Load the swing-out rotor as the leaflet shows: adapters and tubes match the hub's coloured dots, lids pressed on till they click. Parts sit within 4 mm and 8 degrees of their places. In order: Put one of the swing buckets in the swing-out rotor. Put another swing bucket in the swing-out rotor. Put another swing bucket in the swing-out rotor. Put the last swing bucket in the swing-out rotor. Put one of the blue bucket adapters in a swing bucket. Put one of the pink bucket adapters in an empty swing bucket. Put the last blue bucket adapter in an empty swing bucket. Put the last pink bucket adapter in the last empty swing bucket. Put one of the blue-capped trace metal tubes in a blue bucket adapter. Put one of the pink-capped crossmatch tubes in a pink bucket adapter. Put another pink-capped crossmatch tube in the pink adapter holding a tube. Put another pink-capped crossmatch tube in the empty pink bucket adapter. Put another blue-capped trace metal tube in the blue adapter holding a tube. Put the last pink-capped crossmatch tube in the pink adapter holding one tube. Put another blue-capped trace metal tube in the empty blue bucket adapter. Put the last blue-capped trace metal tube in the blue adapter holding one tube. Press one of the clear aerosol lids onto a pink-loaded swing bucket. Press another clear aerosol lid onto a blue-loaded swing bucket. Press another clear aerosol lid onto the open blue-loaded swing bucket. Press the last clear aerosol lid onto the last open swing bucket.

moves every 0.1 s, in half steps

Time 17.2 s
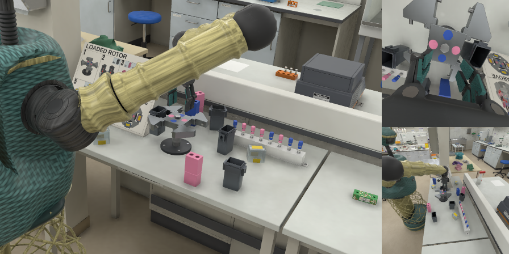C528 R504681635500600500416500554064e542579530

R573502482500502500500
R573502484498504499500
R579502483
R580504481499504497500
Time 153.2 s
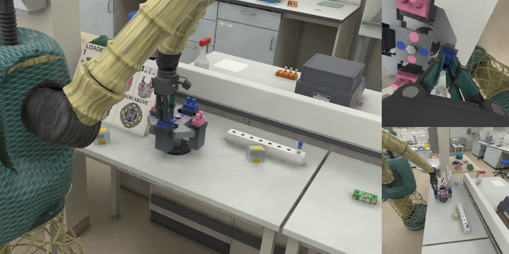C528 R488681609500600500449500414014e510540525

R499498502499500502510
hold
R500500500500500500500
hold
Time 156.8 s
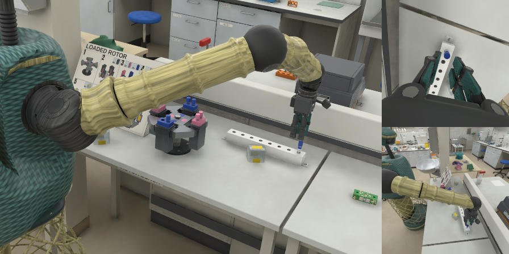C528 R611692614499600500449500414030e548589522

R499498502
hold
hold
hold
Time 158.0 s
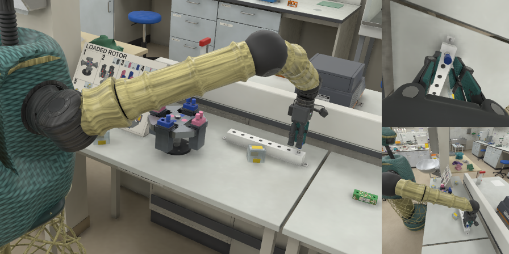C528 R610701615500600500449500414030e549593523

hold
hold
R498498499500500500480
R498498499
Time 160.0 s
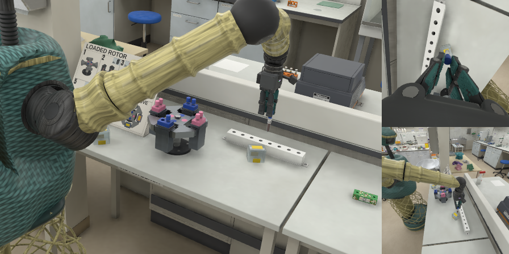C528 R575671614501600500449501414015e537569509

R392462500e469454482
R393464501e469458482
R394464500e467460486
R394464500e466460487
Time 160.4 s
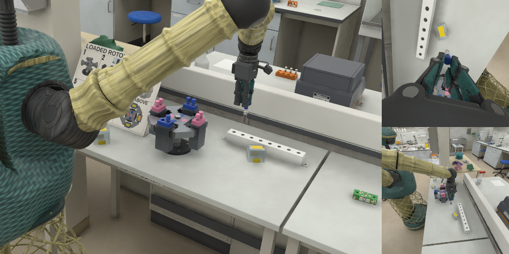C528 R555664614501600500449501414015e530559505

R393464501e466460490
R392464503e465460494
R392468503e464462495
R392470500501500503500e464464498
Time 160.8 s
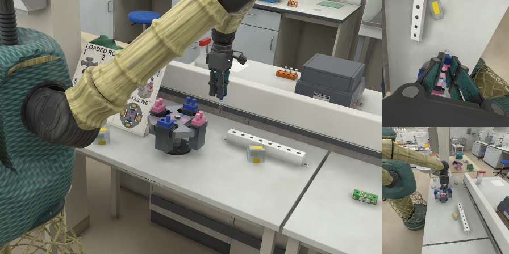C528 R530656613502600500449501414015e522550504

R389476501
R389484501
R389490501
R391494502
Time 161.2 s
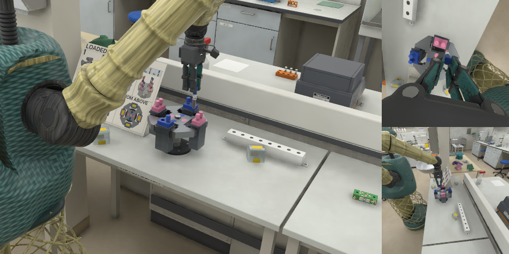C528 R509653613501600500449501414015e514542505

R393500501
R401504501e486490520
R417508501e510508515
R437516501e510508519
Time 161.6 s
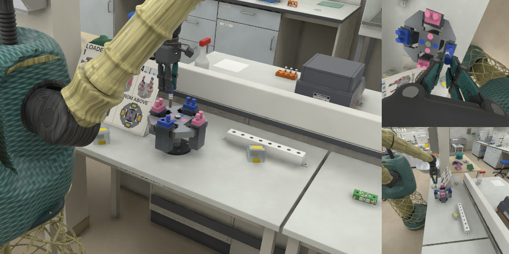C528 R489654612502600500449501414015e509538509

R458528501
R476536502
R487534502
R497526501
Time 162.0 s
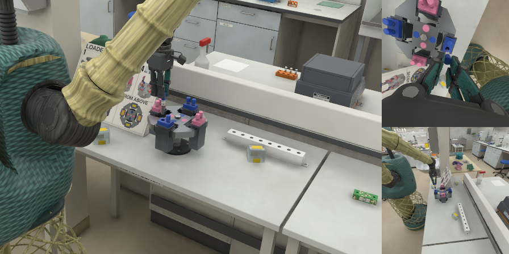C528 R482661612501600500449500414015e510538514

R501514498
hold
hold
hold
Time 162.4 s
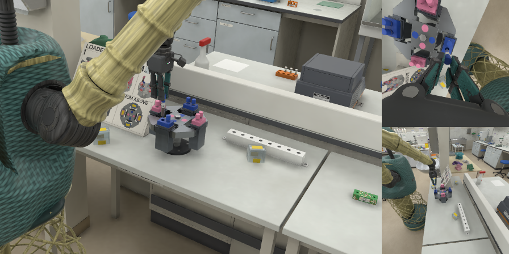C528 R483663612501600500449501414015e510539515

hold
R502504501499500502500
R503508499
R503514499
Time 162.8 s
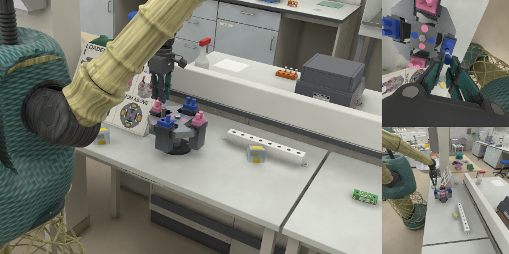C528 R483664612500600500449500414015e511539515

R500518500
R499524502
R499530502
R498542499
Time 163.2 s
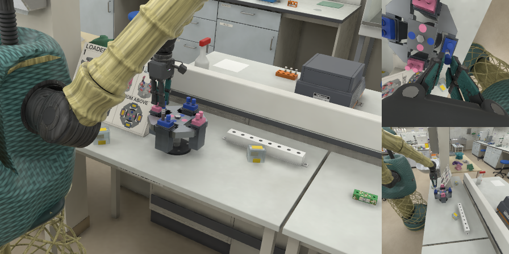C528 R483670612500600500449500414015e511540519

R497552498
R498550499
R498540499
R498526499
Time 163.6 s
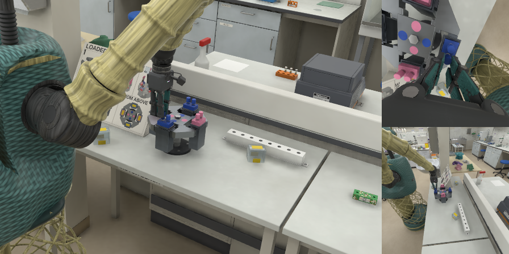C528 R483680612500600500449500414015e512542526

R500516500
hold
R500502500
hold
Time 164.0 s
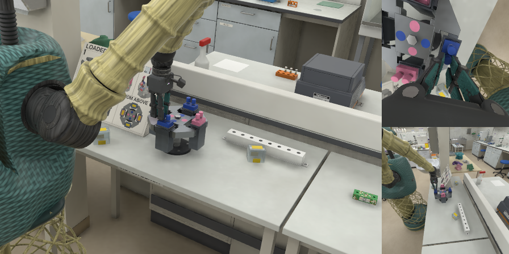C528 R483681612500600500449500414015e512542528

hold
hold
R500500500500500500510
hold
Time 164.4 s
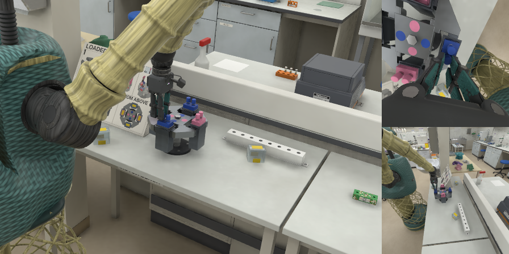C528 R483681612500600500449500414018e512542528

hold
R499498502
hold
hold
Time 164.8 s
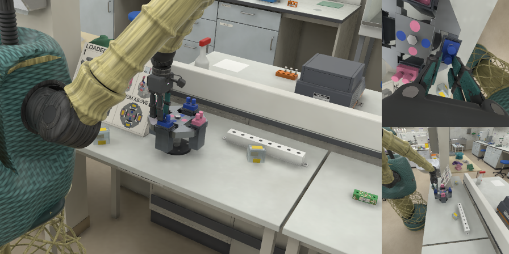C528 R483681612500600500449500414025e512542528

R498500499
hold
hold
R500480500
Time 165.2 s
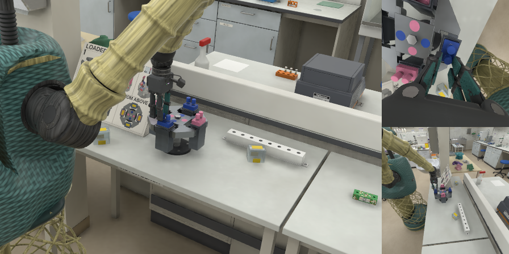C528 R483681612500600500449500414025e512542528

R499460502
R488452505500494500500
R474460508500490500540
R457482515500482500500
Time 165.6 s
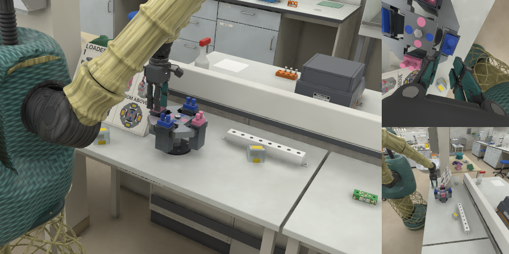C528 R479672613500600500454500411041e511540523

R442506520500476500500
R429532524500470500500
R418548527500466500500
R414554529500462500500
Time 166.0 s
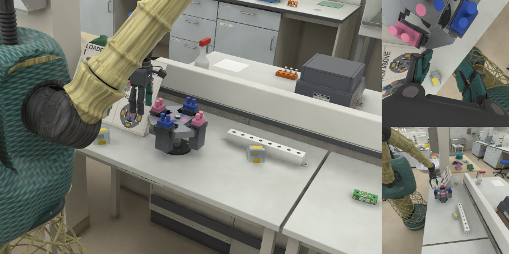C528 R466678617500600500472500404065e507540537

R412554528500462500500
R412554528502464501500
R412556528501464503500e474528602
R414556529501462503500e472532602
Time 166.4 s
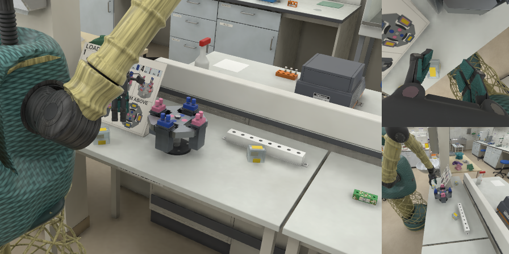C528 R447689623501600500499500400065e500544560

R418554527502464501500e462532598
R427546523502468501500e461528584
R438538520500474500500
R459526516502482501500
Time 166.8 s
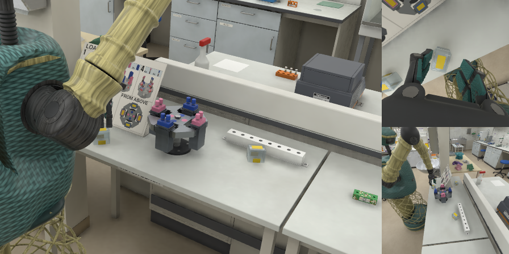C528 R430700629501600500525499403065e491550579

R474518508501488503500
R487508502
hold
hold
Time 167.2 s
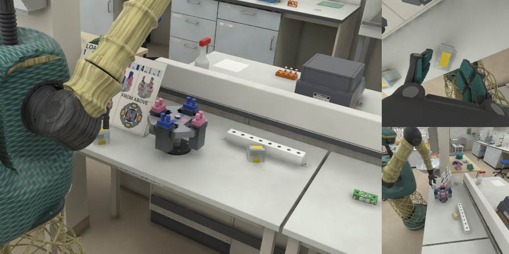C528 R428702629500600500528500404065e490552582

hold
hold
hold
hold
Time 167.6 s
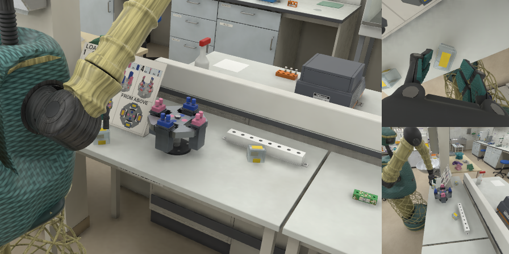C528 R428702629500600500528500404065e490552582

hold
R502500501
hold
hold
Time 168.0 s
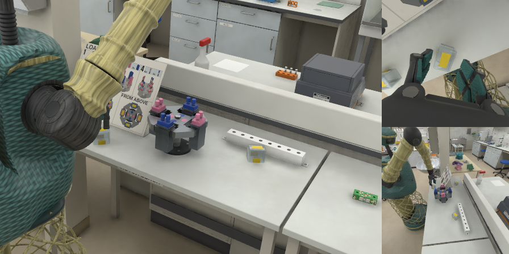C528 R428702630500600500528500404065e490552582

hold
R499514502
R500530504
R500540504
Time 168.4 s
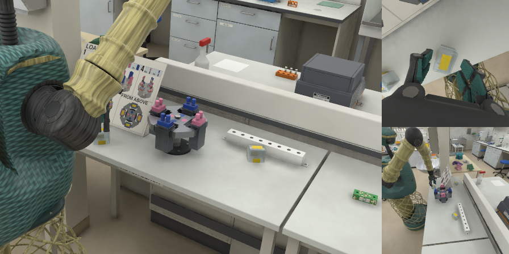C528 R428706630500600500528500404065e489554585

R499540502
R500530500
R500520500
R500510500
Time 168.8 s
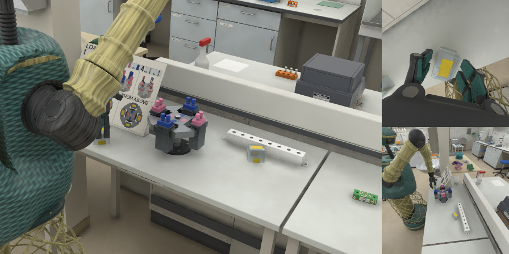C528 R428712630500600500528500404065e486557590

hold
hold
R500498500501502498473
hold
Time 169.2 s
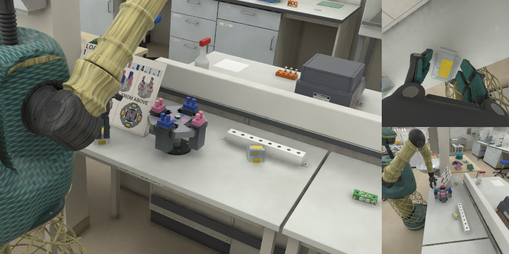C528 R428712630500600500527500404059e485556590

R498500499500500500500
hold
hold
hold
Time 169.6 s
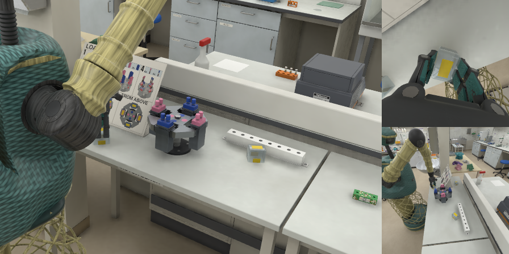C528 R428712630500600500527500404046e485556590

R502482501
R503462502500498500500
R519440504500492500500
R536426505500484500500
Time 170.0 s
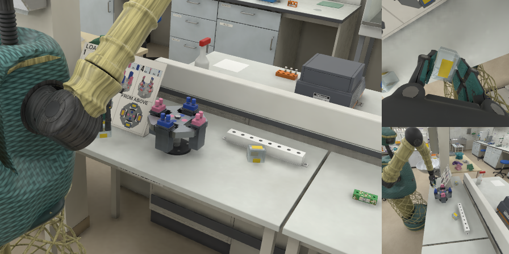C528 R431703631500600500531500405046e490554584

R552418509500480500500
R560418509500476500500
R561418510498474499500
R561418510498474499500
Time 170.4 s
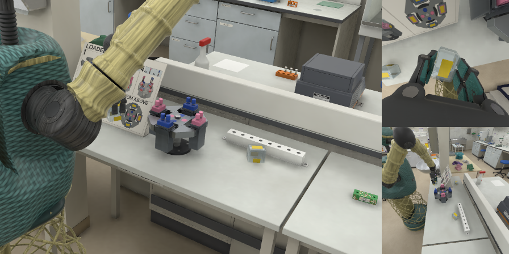C528 R443685633500600500548500412046e506553565

R563418511498474499500
R563418511500474500500
R563422511500474500500
R565428512501472498500
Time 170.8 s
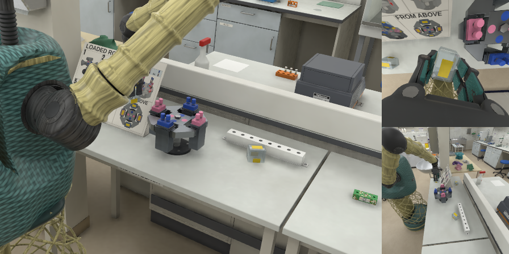C528 R457667635499600500564501423046e518554548

R569448512499470497500
R574470512499470497500
R572490511500470500500
R566502510500472500500
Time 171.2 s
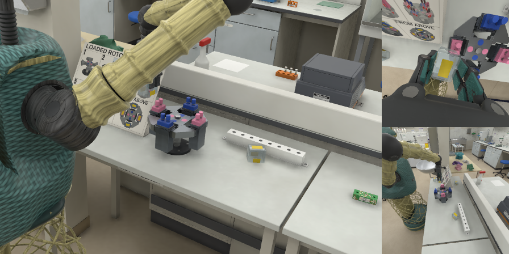C528 R472662637499600500580501440046e527560539

R553510507501478498500
R542514508499482497500
R525518505
R512518502500494500500
